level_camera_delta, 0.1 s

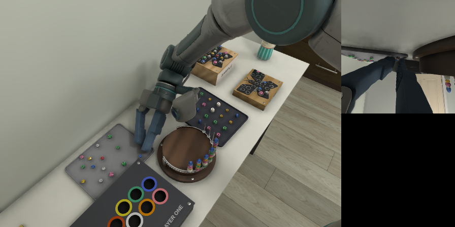R -71 538 320, -34 50 -79, 84 -21 -50, 10. Base. Camera 565, 0 78 63, 100 0 0

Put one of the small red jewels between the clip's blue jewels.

R495500503500500500501 B500500500
